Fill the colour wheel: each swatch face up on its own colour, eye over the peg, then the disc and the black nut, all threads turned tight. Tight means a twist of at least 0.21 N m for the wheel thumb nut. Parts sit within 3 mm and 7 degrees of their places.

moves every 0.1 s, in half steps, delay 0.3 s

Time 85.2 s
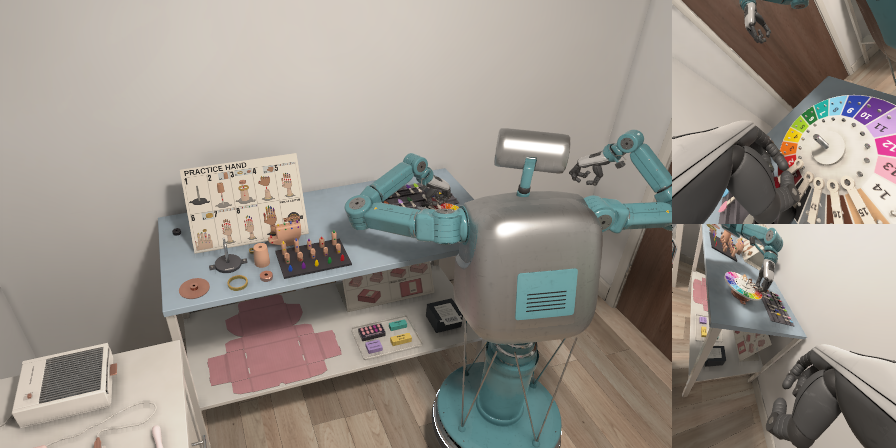C536 R718764671500600500419500559007t517531606i518563608m506543574e772759614 L590789679499600504406500466000t518465607i519447608m507456569e515761627

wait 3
L497502501498500499500
L495504502
L496506500
hold
L502506501
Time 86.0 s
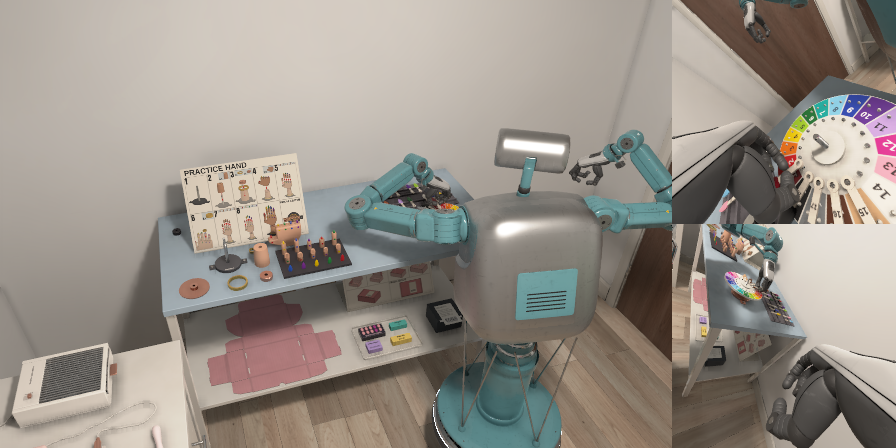C536 R718764671500600500419500559007t517531606i518563608m506543574e772759614 L590789679499600504406500466000t518465607i519447608m507456569e515761627

L503508504
L501510503e501494503
L500510500e498496499
hold
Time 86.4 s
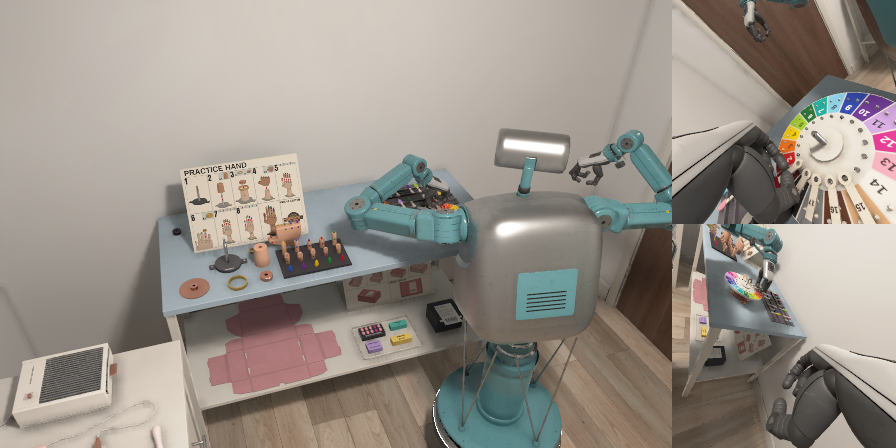C536 R718764671500600500419500559007t517531606i518563608m506543574e772759614 L589790679499600504406500466000t518465607i519447608m507456569e514761626

hold
L500500500t500498499
Lt500499500i500501500
L500498500t500501500i500499500
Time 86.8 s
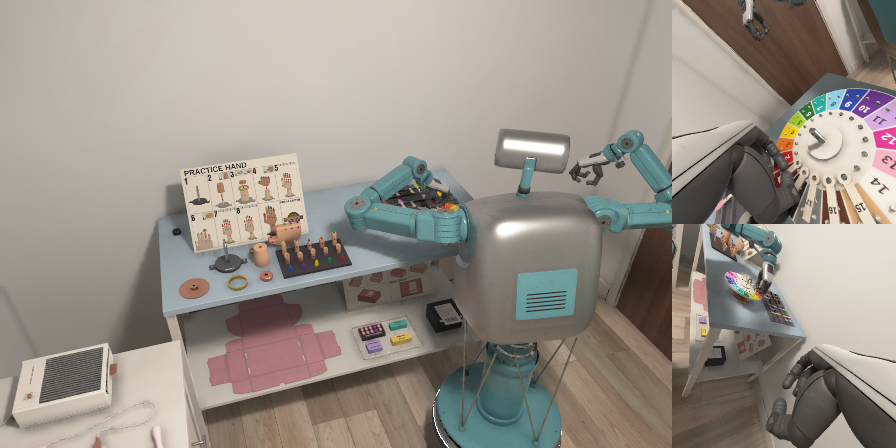C536 R718764671500600500419500559007t517531606i518563608m506543574e772759614 L590792679499600504406500466000t517465606i519447608m507456569e514761626

Lt500502500i500498500
L500496500t500503500i500497500
L500496500t500506500i499491500m500500502
L500496500t500504500m500501503
L500494500t500501500m500500504
L500486500m499500503
